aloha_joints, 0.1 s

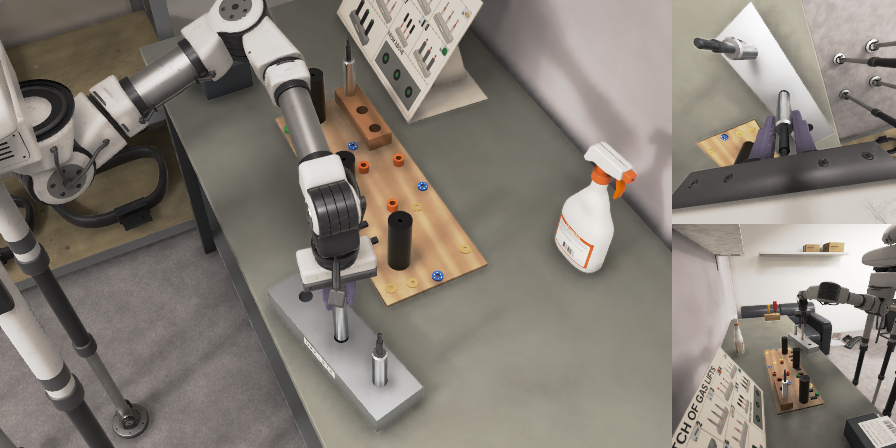R joints -14 106 95 113 77 80 3, 572 -306 157, 0 1 -100, -98 19 0, 23. Torso joints 658. Base. Camera 318 -953 1209, 23 58 -78, 91 -42 -4
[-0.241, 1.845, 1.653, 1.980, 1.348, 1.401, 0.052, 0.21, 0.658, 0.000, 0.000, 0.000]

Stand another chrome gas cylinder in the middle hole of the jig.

[-0.235, 1.820, 1.692, 1.987, 1.387, 1.373, 0.042, 0.00, 0.658, 0.000, 0.000, 0.000]
